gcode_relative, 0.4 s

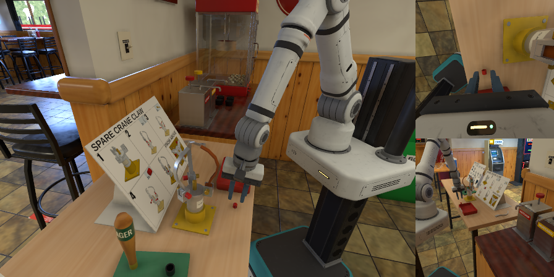R 497 107 958, 9 -6 -99, 84 -53 10, 26. Base. Camera 751 558 1423, -29 -84 -46, -95 32 1

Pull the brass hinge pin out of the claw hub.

G91 G1 X18.2 Y32.3 Z40.7 A-8.0 B-12.0 C0.9 S25.8
